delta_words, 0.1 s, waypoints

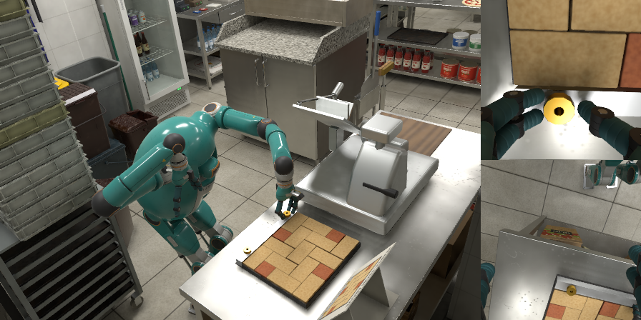R -297 929 1160, 0 100 0, 40 0 92, 126, tips 0 -75 146, 12 74 147, -12 74 147. L 56 1136 1274, 0 100 0, -69 0 -72, 32, tips 0 25 146, 12 -24 146, -12 -25 147. Base. Camera 1190, -6 56 83, 99 12 0

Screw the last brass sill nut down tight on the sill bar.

R right 1i500500500 L right 1 ccw 28 close 1t500500500i500500500m500500500 B501500500
